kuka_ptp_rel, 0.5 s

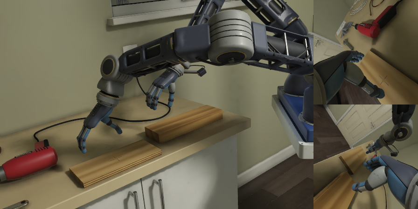R joints 17 36 42 116 -26 -7 -17, 701 83 127, 21 8 -98, 60 78 19, 60, tips 13 3 105, 18 75 106, 3 75 105, -10 77 102. L joints 39 67 62 72 96 -59 -111, 859 260 86, -11 -11 -99, -80 -57 16, 81, tips 13 19 99, 18 -97 99, 3 -97 101, -11 -98 97. Torso joints 605. Camera 518 1037 461, 19 -93 -32, -98 -17 -10

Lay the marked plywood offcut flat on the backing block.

R: PTP_REL {A1 4.80, A2 26.17, A3 20.23, A4 -16.59, A5 -13.14, A6 17.46, A7 -11.99}
R: GRIP(60.1)
L: PTP_REL {A1 -6.20, A2 7.18, A3 -2.31, A4 -19.31, A5 2.36, A6 -4.43, A7 -5.06}
